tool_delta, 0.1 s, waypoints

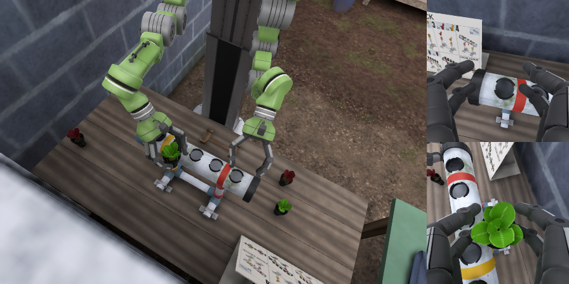R -63 663 315, 49 77 -42, -67 2 -74, 44, tips 19 -30 146, 18 30 146, -18 31 147, -18 -31 146. L 152 662 291, -25 62 -74, -95 0 33, 65, tips 18 41 146, 18 -41 146, -18 -40 146, -18 41 146. Base. Camera 1825, 7 87 49, 100 -8 0

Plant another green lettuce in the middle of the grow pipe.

R530429503502502497501t500500500i500500500m500493499r500506500 L500500500498500500501t500501500i500499500m500500500r500500500 B500500500
